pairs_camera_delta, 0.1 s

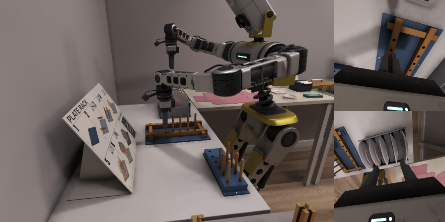R 27 -272 1190, 3 94 35, -10 -35 93, 58. L -8 56 888, 3 94 35, -10 -35 93, 8. Base. Camera 447, -3 -94 -35

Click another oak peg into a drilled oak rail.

R: position x=+0 y=+0 z=+0 | L: position x=+0 y=+4 z=+8 rotation rx=-0.1 ry=-0.1 rz=+0.0 grip=-8 | base forward=+0 left=+0 turn_left=+0.0
